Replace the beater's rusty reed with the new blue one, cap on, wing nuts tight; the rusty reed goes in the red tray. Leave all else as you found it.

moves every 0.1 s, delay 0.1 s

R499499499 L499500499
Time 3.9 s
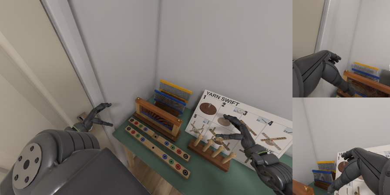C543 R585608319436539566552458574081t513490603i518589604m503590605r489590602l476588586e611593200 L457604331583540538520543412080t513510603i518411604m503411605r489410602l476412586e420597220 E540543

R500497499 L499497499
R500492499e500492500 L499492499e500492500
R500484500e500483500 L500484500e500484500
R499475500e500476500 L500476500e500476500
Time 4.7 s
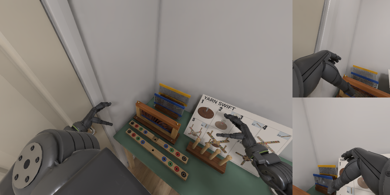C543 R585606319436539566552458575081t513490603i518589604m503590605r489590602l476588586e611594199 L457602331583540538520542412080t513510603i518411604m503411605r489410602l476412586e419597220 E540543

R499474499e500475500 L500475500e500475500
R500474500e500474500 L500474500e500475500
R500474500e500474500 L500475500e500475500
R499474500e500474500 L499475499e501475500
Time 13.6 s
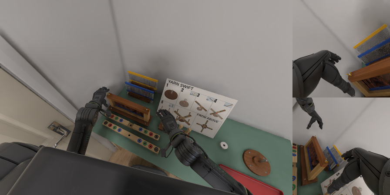C554 R519632308482587547470450581081t513490603i518589604m503590605r489590602l476588586e592616221 L441634347501587550499550413080t513510603i518411604m503410605r489410602l476412586e428622232 E512554

B511489525
hold
hold
hold
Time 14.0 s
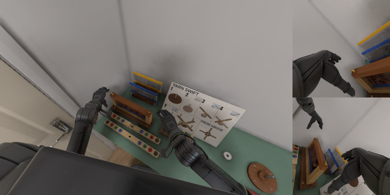C554 R519632307482587547470450581081t513490603i518589604m503590605r489590602l476588586e592616221 L441634346501587550499550413080t513510603i518411604m503410605r489410602l476412586e428622231 E512554

hold
hold
hold
hold
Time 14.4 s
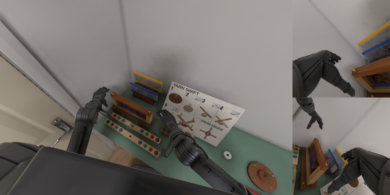C554 R519632308483587547470450581081t513490603i518589604m503590605r489590602l476588586e593616222 L441634347501587550499550413080t513510603i518411604m503410605r489410602l476412586e430622232 E512554

hold
hold
hold
Li499500500m500511500r500504501
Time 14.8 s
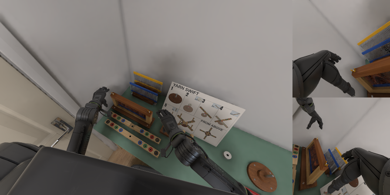C554 R519632308483587547470450581081t513490603i518589604m503590605r489590602l476588586e593616222 L441634347501587550499550413080t513510603i518411604m503410605r489410602l476412586e430622232 E512554

Li497500500m500533492r500524499l501513505
Li496500500m501547473r501550481l504539502
Li496500500m502537461r502548459l506552481
Lm502518468r502527457l504538461
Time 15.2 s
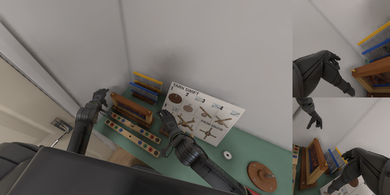C554 R519632308483587547470450581081t513490603i518589604m503590605r489590602l476588586e592616222 L441634347501587550499550413065t513510603i514411604m504454587r490452592l479442591e429622232 E512554

Ll502514465
Lm500501495l500500484
Ll500499495
Lm500500499
Ri499500500m500489500r500496501 Lr500499499
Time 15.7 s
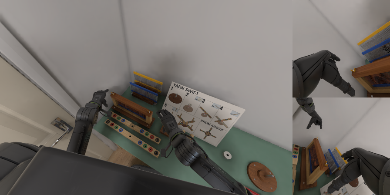C554 R519632308483587547470450581081t513490603i518589604m503590605r489590602l476588586e593616222 L441634347501587550499550413060t513511603i513412604m505463563r491467556l482467551e429622232 E512554

Ri497500500m500467492r500476499l501487505
Ri496500500m501453473r501450481l504461502
Ri496500500m502462461r502452459l506448481
Rm502482468r502473457l504462461
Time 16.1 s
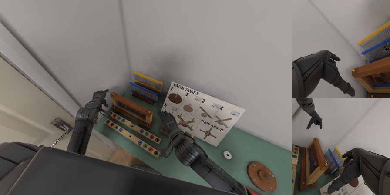C554 R519632308483587547470450581063t513490603i514589604m504541579r490539582l480547586e593616222 L441634347501587550499550413060t513511603i513412604m505464562r491466555l482467551e429622232 E512554

Rl502486465
Rl500500484
Rm500500498r500501497l500501496
R499500501499500500500t500504501i500492500l501500498 L500500501499500500500t500496501i500504501
R496503507497500499500t500508500i500491499 L500502505497500500500t500492500i500510497
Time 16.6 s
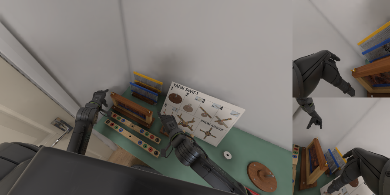C554 R519632308483587547470450581061t513489603i513589604m506536563r491533556l482533552e593616222 L441634347501587550499550413060t513511603i513412604m505464562r491466555l482467551e429622232 E512554

R491507516494500498500t500509498i500492496 L500505513493500500500t500491498i500510494
R484513528489500496500t500506497i500494494 L500510523489500500500t500494497i500502497
R478517537485501494500t500505494i500497496 L500513532485501501500t500494494i500501495
R475519542483501494500t500511500i500490500l500500499 L500515536482501501500t500488500i501510499m500500499l501500499
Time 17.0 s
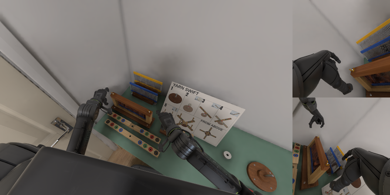C554 R517634313485590541469456584045t513499602i513577600m505537562r491534555l482533550e589618229 L441636351501590544499544410045t513501602i513423601m505464562r491466555l482467551e428623239 E512554

R476517539484500494500t500501499i500500499 L500514534483501501500t500501500i500500499m499500500
R481512530488500496500t499499498i500502499 L501510526486500500500t500500498i500499500m500500501
R488507519492500497500t500497497 L501505516491500500500t501485496i501514497m500500499r500500499l500500499
R494502508 Lt500502498i500499498m501500500r500500501l500500501
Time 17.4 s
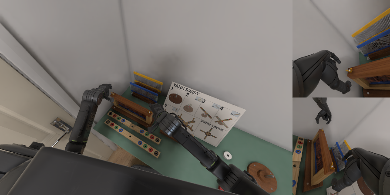C554 R509641325492597523468475591039t513504600i513574599m505537562r491534555l482533550e578619246 L442642361501597525498525403039t513496600i513426600m505464562r491466555l482467550e427622256 E512554

Lt500505499r500500501l500500501
Lt499509499m500500501
R501500499500500500500
hold
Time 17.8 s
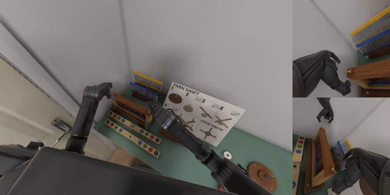C554 R507642328493598520467479592041t513503598i513575598m505537562r491534555l482533550e575619250 L442642364501598521498521402039t513496598i513426598m506464562r491466556l482467551e427621260 E512554

hold
hold
R501499498
L501498498
R501499498
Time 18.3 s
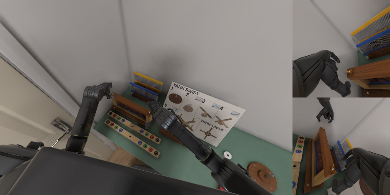C554 R507642328493598520467479592041t513503598i513575598m505537562r491534555l482533550e575619250 L442642364501598521498521402040t512497598i513425598m505464563r491466556l482467551e427621260 E512554

hold
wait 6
R501509499 L500509499
R502519499 L500519499
R502526499 L499527498
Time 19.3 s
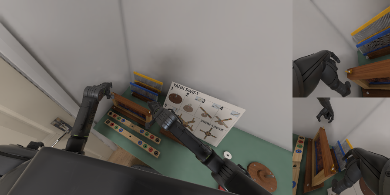C554 R507643328493598520467479592041t513503598i513575598m505537562r491534555l482533550e575619250 L442643364501598521498521402040t512497598i513425598m505464563r491466556l482467551e427621260 E512554

R502527499 L499528498
R501525499 L499526498
R500522498 L500522498
R498513498 L498513498
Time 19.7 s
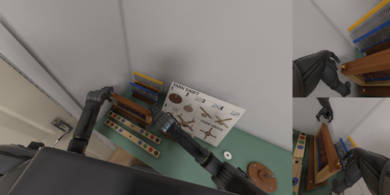C554 R508653328493598520467479592041t513503598i513575598m505537562r491534555l482533550e574620247 L441653364501598521498521402040t512497598i513425598m505464563r491466556l482467551e429622258 E512554

R496506497e498500501 L496505497
R494501495 L494500496
R494500493 L495499495
R495499491 L495499493
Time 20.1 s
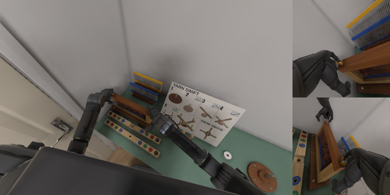C554 R507656328493598520467479592041t513503598i512576598m505537562r491534555l482533550e573621247 L440656363501598521498521402041t512497598i513424598m505464563r491466556l482467551e428622257 E512554

R496499490 L496499492
R498499489 L496499491
R500499489i502496501 L498499490i498504501
R503499490i502494501 L500499490i498506501
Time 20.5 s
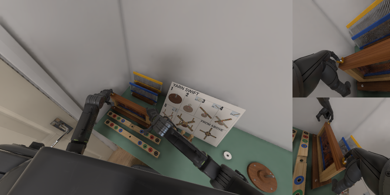C554 R505656325493598520468479592043t513503598i511579598m505537562r491534555l482533550e573621244 L439656361501598521497521402042t512497598i514421598m505464563r491466556l482467551e427622254 E512554

R505499491i502493500 L503499490
R507499493i501493500 L506499491i500508500
R509499495i500493500 L508499493
R510499497 L509499495i501507500
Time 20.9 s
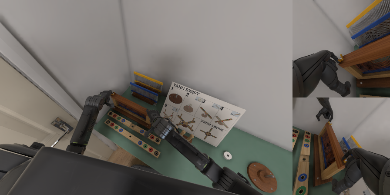C554 R507656323493598520467479592041t513503598i514577598m505537562r491534555l482533550e575621243 L439656358501598521498521402041t512497598i511422599m505464563r491466556l482467551e427622252 E512554

R510499499 L509499496i502505500
R509500501 L510499498
R509499502i499499499 L509498499i502501500
R506493501i498500499 L506492499i502500500
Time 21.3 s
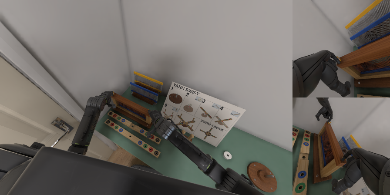C554 R509656323493598520467479592039t513503598i514573599m505537562r491534555l482533550e577621243 L442656358501598521498521402039t512497598i512428599m505464563r491466556l482467551e429623252 E512554

R503487500 L503486500i502499500
R498486503i498502500 L500485504i501497500
R494490508i498503500 L498489510i501496500
R493496513i500503500 L499496514i500497500
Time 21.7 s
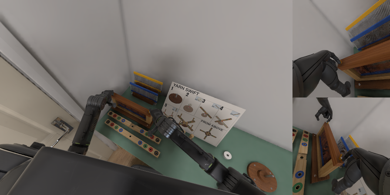C554 R510653323493598520467479592039t513503598i513572598m505537562r491534555l482533550e578620244 L442653358501598521498521402039t512497598i513428598m505464563r491466556l482467551e429623253 E512554

R494500514 L500501515
R497501510 L502501510
L501500504
hold
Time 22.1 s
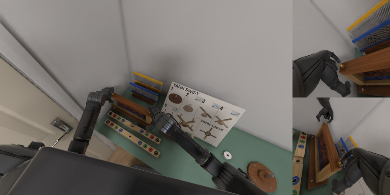C554 R508652328493598520467479592040t513503598i513575598m505537562r491534555l482533550e575620247 L442652363501598521498521402040t512497598i513425598m505464563r491466556l482467551e429622257 E512554

hold
hold
R499507499 L500506499
R498513500 L500512499
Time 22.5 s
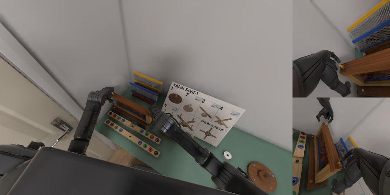C554 R508652328493598520467479592041t513503598i513575598m505537562r491534555l482533550e575620248 L442652364501598521498521402040t512497598i513425598m505464563r491466556l482467551e429622258 E512554

R497512498 L498511499
R495506497 L495506499
R494501494 L493501497
R494500493 L493499496
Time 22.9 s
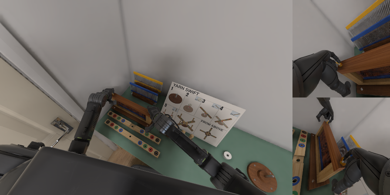C554 R507656328493598520467479592041t513503598i512576598m505537562r491534555l482533550e573621247 L441656363501598521498521402040t512497598i513425598m505464563r491466556l482467551e429622257 E512554

R495499491i501499501 L493499494i499500500
R496499490 L494499493i498501500
R498499490i502497501 L495499491
R500499490 L497499490i498503500
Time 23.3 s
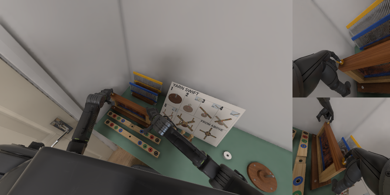C554 R505656326493598520468479592042t513503598i511579598m505537562r491534555l482533550e572621245 L439656362501598521497521402042t512497598i514422599m505464563r491466556l482467551e427622256 E512554

R503499491i502495501 L499499489i498504500
R505499491i501494500 L502499490i498506500
R507500492 L504499490i499506500
R508500494i500493500 L507499492i501507500
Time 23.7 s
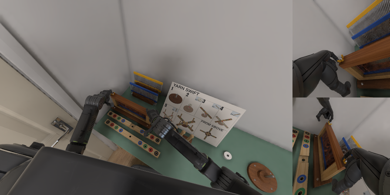C554 R506656323493598520467479592042t513503598i513578599m505537562r491534555l482533550e574622243 L439656359501598521498521402042t512497598i511421598m505464563r491466556l482467551e427622253 E512554

R509500497i500494500e510497501 L509499493
R510499499e510497502 L510499495
R510499501 L510499497i502505500
R509498502 L510498499
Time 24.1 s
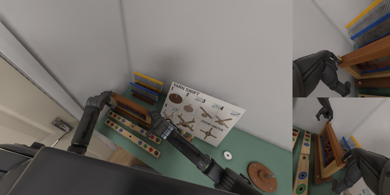C554 R508656323493598520467479592040t513503598i514574599m505537562r491534555l482533550e577621243 L441656358501598521498521402040t512497598i511425598m505464563r491466556l482467551e429623252 E512554

R506493501i498499500 L507492500i502502500
R503487501i498500499 L504486500
R498486504i497502499 L500486505i502498500
R494489509i498504499 L498490510i501497500
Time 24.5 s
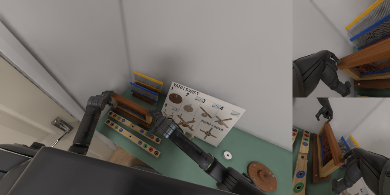C554 R510654323493598520467479592038t513503598i514570598m505537562r491534555l482533550e578620244 L443654358501598521498521402038t512497598i513429598m505464563r491466556l482467551e429623253 E512554

R493496513i499504500 L498496514i500496500
R495501514 L500501514
R497508509i501501501 L501508510i499498500
R499512503 L501513504
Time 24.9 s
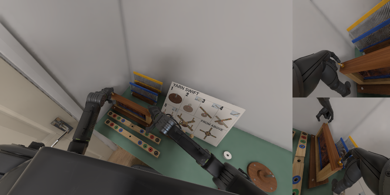C554 R508652328493598520467479592040t513503598i512575598m505537562r491534555l482533550e575620248 L442652363501598521498521402040t512497598i513425598m505464563r491466556l482467551e429622258 E512554

R498511498 L498511499
R496506496 L496505498
R494501495 L493501497
R494500493i501499500 L493499496
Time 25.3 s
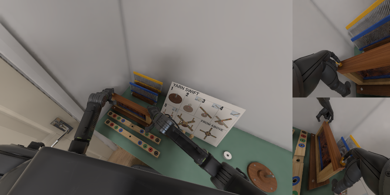C554 R507655328493598520467479592041t513503598i512576598m505537562r491534555l482533550e573620247 L441656363501598521498521402041t512497598i513424598m505464563r491466556l482467551e429622257 E512554

R495500492 L493499494
R496500490 L493499493
R498499489i502497500 L495499491i498502500
R500499489 L497499490
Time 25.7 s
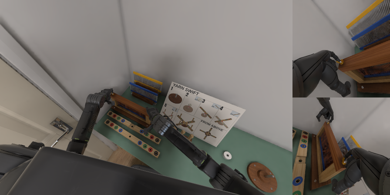C554 R505656326493598520468479592042t513503598i512578598m505537562r491534555l482533550e572621245 L439656362501598521497521402042t512497598i514422598m505464563r491466556l482467551e427622256 E512554

R503499490i502495500 L499499489i498505501
R505499491i501495500 L502499490
R507500493i500494500 L504499490i500507500
R508500495 L507499492i501507500
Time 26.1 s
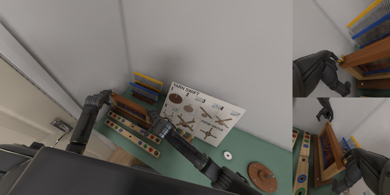C554 R506656323493598520467479592042t513503598i514578598m505537562r491534555l482533550e575621243 L439656359501598521498521402042t512497598i511422599m505464563r491466556l482467551e427622253 E512554

R509500497 L509499494i502507500
R510499499i499495500 L510499495
R510499501 L510499497
R509498502 L510498499i502503500
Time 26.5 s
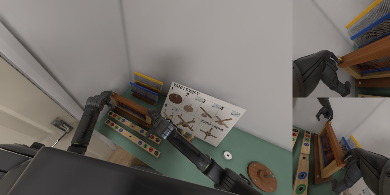C554 R508656323493598520467479592040t513503598i514575598m505537562r491534555l482533550e576621242 L441656358501598521498521402040t512497598i511426598m505464563r491466556l482467551e429623252 E512554

R506492501i498498500 L507493499i502501500
R503487501i498500500 L504487500
R498486504 L500486504i502498500
R494490508i498504500 L498489510
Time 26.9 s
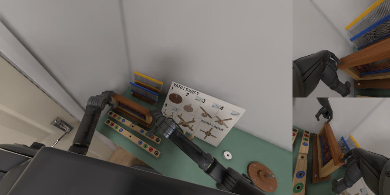C554 R510654323493598520467479592038t513503598i513571598m505537562r491534555l482533550e578620243 L443654358501598521498521402038t512497598i513429598m505464563r491466556l482467551e429623253 E512554

R493496512 L498496514i500497500
R495500514i500503500 L500500515i499497500
R497501510 L502501510
Ri501501500
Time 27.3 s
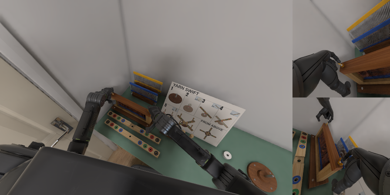C554 R508652327493598520467479592040t513503598i512575599m505537562r491534555l482533550e575620247 L442652362501598521498521402040t512497598i513426598m505464563r491466556l482467551e429622257 E512554

hold
hold
hold
R501506499 L499506499
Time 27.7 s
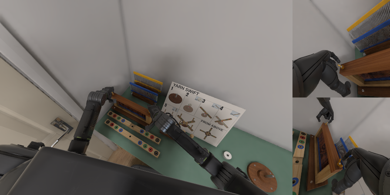C554 R507652328493598520467479592041t513503598i513575599m505537562r491534555l482533550e574620248 L442652364501598521498521402040t512497598i513425598m505464563r491466556l482467551e429622258 E512554

R501512499e502499500 L499512499
R499511497 L497511498
R496506496 L495505498
R494501494 L493501497
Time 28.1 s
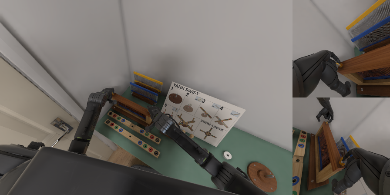C554 R507655328493598520467479592041t513503598i512576598m505537562r491534555l482533550e574620247 L441655363501598521498521402040t512497598i513424598m505464563r491466556l482467551e429622257 E512554

R494500493 L493499496
R495499492 L493499494
R496499491 L493499492
R497499490i502497500 L494499491i498502500
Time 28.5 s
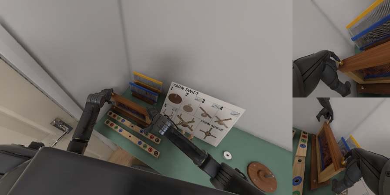C554 R505655326493598520468479592042t513503598i511578598m505537562r491534555l482533550e573621246 L439655362501598521497521402042t512497598i514422598m505464563r491466556l482467551e427622256 E512554

R499500489i502496500 L496499490i498504500
R502499489i502495500 L499499490
R505499490i502494500 L502499490i499506500
R507499492i501494500 L505499490i500506500
